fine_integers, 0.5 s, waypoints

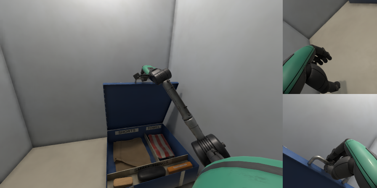R 573 -506 563, 70 -33 -63, 57 -27 78, 0, tips 15 37 124, 20 50 125, 4 51 123, -12 52 121, -28 50 109. L 493 227 135, 11 -7 -99, -82 56 -13, 62, tips 15 -8 124, 21 -85 126, 4 -86 125, -13 -86 122, -28 -88 109. Base. Head -42 14. Camera 98 -63 657, 70 -65 -29, -67 -74 4
57309,-50643,56286,19596,12399,5951,0,1534,3680,12385,2046,4978,12467,422,5069,12322,-1227,5245,12079,-2773,5031,10864,49320,22746,13451,-14290,27169,-1748,6245,1512,-807,12432,2095,-8545,12552,404,-8559,12487,-1264,-8589,12178,-2774,-8782,10945,0,0,0,-7336,2457

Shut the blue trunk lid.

53460,-48729,54824,19710,12424,5981,37,1711,5396,11680,2050,4391,12208,443,4963,12306,-1160,5041,11996,-2713,4926,10855,49255,22799,13400,-14294,27179,-1664,6256,1503,-738,12407,2136,-8592,12536,447,-8551,12462,-1239,-8521,12172,-2736,-8794,10906,6,2,1,-7334,2455
